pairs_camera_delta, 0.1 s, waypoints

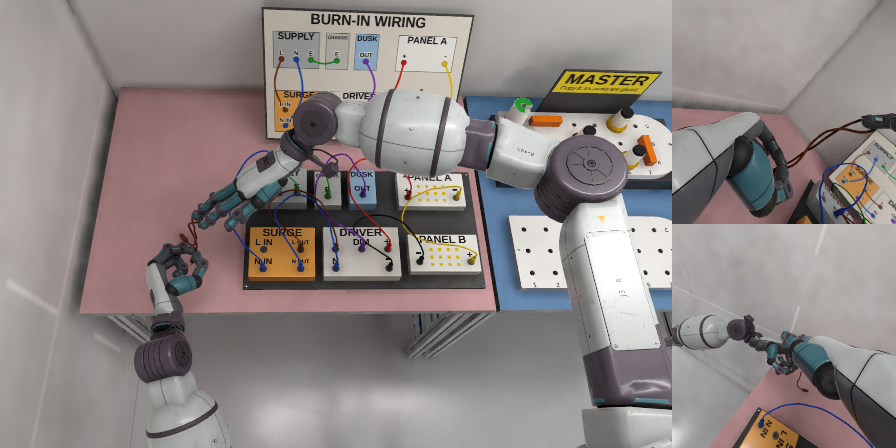R -145 -9 1038, -4 67 74, -97 14 -18, 35, tips 72 128 91, 38 177 120, 6 189 126. L -310 62 1136, 51 -56 65, 83 51 -22, 0, tips 25 -48 134, 27 -67 137, 9 -55 80. Base. Camera 1201, 7 -41 -91

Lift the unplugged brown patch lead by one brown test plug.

R: position x=-10 y=-2 z=-15 rotation rx=-5.6 ry=+1.0 rz=-0.5 grip=+1 thumb thumb_x=+0 thumb_y=+0 thumb_z=+0 index index_x=+0 index_y=+0 index_z=+0 middle middle_x=+0 middle_y=+0 middle_z=+1 | L: position x=-28 y=-15 z=-16 rotation rx=+9.5 ry=-2.3 rz=+4.2 thumb thumb_x=+2 thumb_y=-16 thumb_z=-9 index index_x=+4 index_y=+16 index_z=-10 middle middle_x=+0 middle_y=+0 middle_z=+0 | base forward=-1 left=+0 turn_left=-0.1
